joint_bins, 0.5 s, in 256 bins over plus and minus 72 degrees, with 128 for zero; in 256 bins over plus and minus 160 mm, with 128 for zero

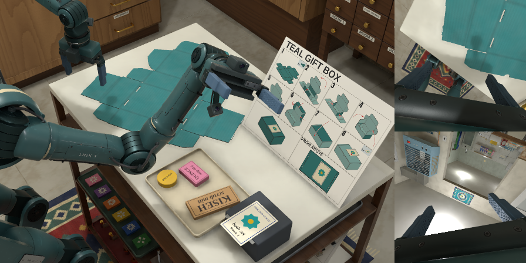R joints 53 21 18 91 85 74 3, 371 -624 463, -37 -90 24, 75 -44 -50, 110. L joints 106 20 -107 103 102 -76 100, 410 33 127, 0 0 -100, 34 -94 0, 110. Torso joints 353. Base. Camera -211 -1088 1108, 49 52 -70, 72 -70 -1

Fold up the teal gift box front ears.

87 159 103 138 130 102 101 255 128 128 128 128 128 128 128 255 128 128 128 128
